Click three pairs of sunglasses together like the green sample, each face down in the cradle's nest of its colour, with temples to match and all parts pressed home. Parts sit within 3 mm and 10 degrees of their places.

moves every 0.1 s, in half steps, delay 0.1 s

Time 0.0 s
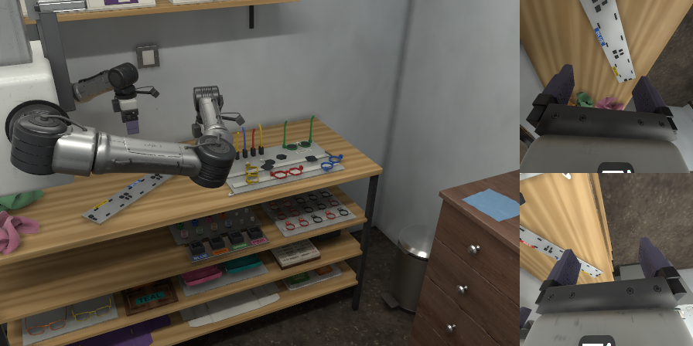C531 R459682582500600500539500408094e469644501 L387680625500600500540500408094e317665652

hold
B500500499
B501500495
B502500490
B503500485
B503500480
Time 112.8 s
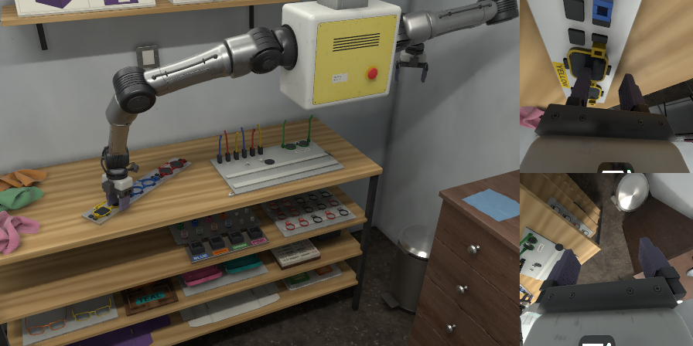C531 R649668715500600500598500482094e696585659 L377737588492599489585501447046e412622562

L503526499
L503524499
L503512499
L503502499
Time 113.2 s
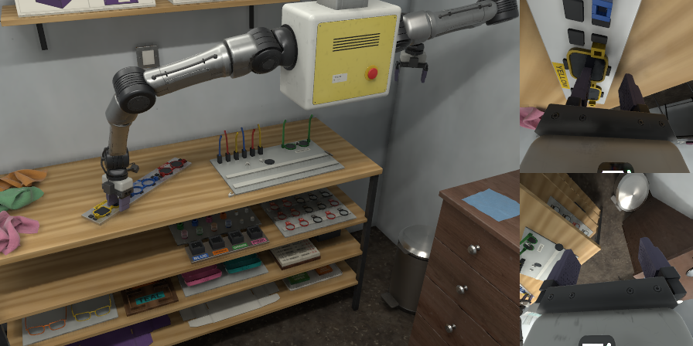C531 R649669715500600500598500482094e696585659 L377737588492599490585502447046e412622562

L503500499
hold
hold
hold
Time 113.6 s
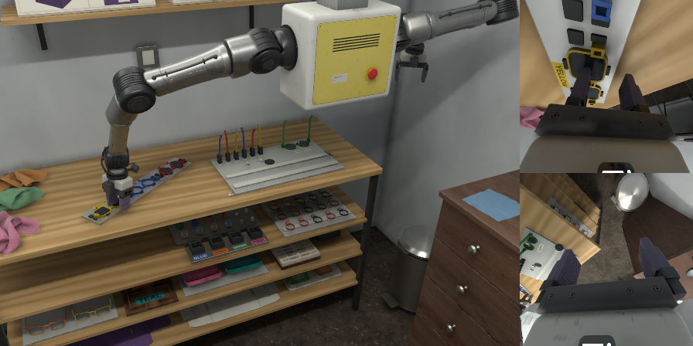C531 R649668715500600500598500482094e696585659 L377737588492599489585500447047e412622562

L500494500500500500495
L503486499
L512472503
L527462507501502498500
L553464514502506496495
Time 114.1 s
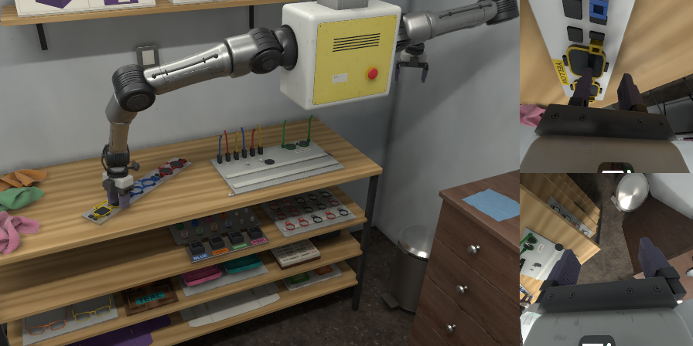C531 R649668715500600500598500482094e696585659 L379734588492599489585501447042e412619561

L579474519503510497500
L603486525504512495495
L617496527506512496500
L621500528506512496495
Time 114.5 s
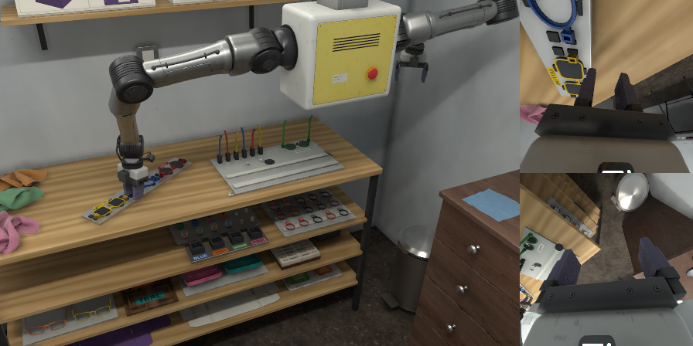C531 R649668715500600500598500482094e696585659 L394728592494599491581500442032e412612557

L622502531506512496500
L620502530504512495500
L620502530504514495500
L621500528506514496500
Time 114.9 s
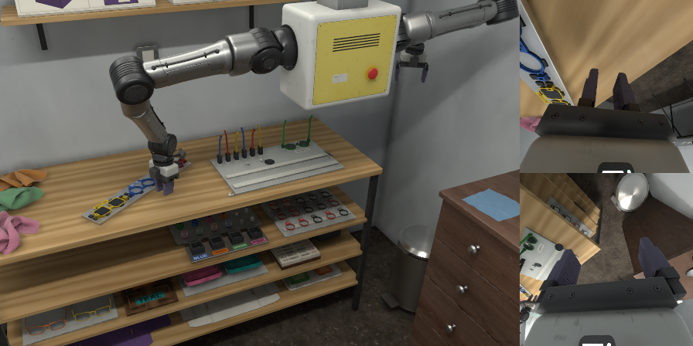C531 R649668715500600500598500482094e696585659 L419728598495600495576501435027e412613557

L621502528506512496500
L621502528506512496500
L620502530506514496500e503558528
L614504528506514496500
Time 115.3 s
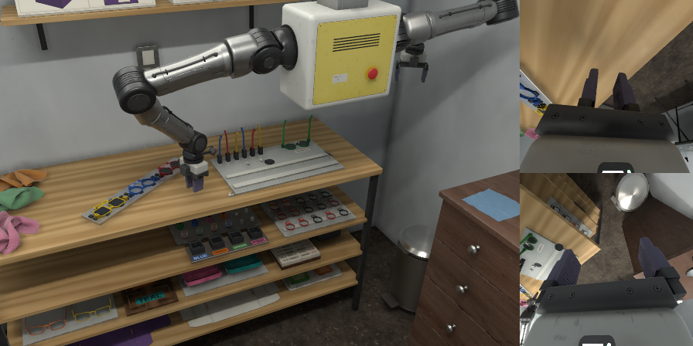C531 R649668715500600500598500482094e696585659 L445728604498600500569502428027e413622560

L602508527505512498500
L581516520503508499500
L555522513503506499500
L527524507
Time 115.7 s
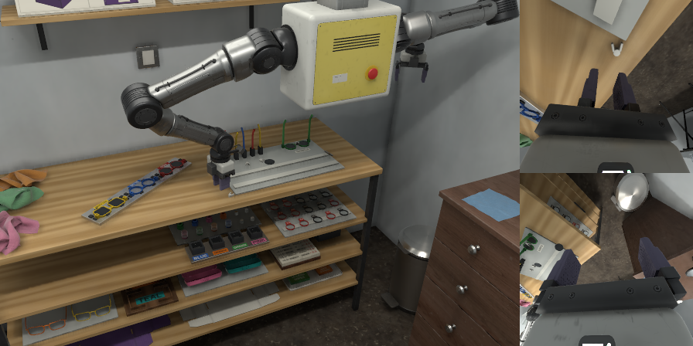C531 R649668715500600500598500482094e696585659 L466730610499600504563503422027e415636566

L508520501
L500510500
hold
hold
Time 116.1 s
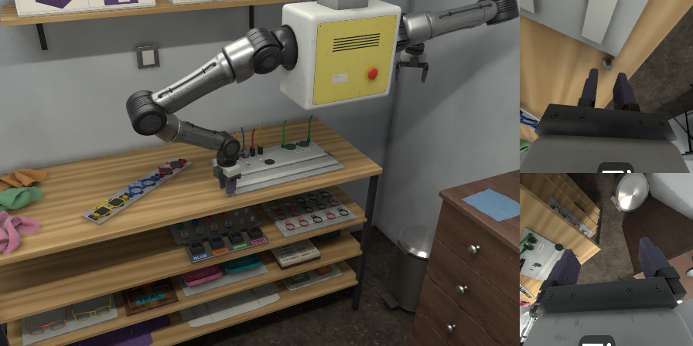C531 R649668715500600500598500482094e696585659 L470734611499600504562504421027e417641568

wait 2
L500516500496496500500
L500532500492492499500
L499538502494494499500
L498532499
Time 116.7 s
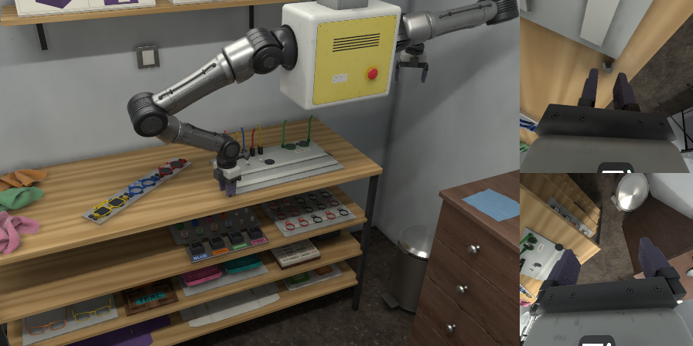C531 R649668715500600500598500482094e696585659 L470737611500600501564501423027e417643569

L500520500
hold
L500500500
hold
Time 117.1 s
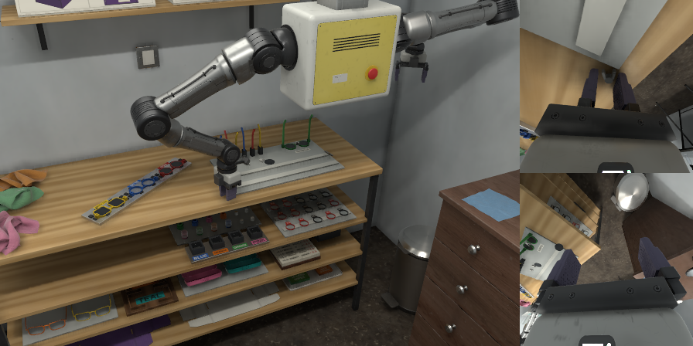C531 R649668715500600500598500482094e696585659 L470741611500600500565500424027e419646570

hold
hold
L500500500500500500495
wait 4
L500500500500500500495
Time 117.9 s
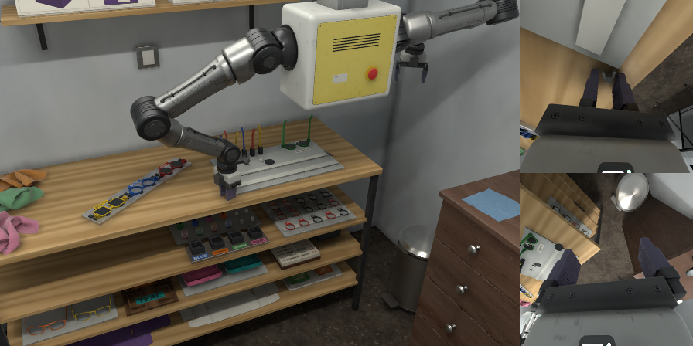C531 R649668715500600500598500482094e696585659 L470741611500600500565501424022e419646570

hold
L500500500500500500495
hold
hold
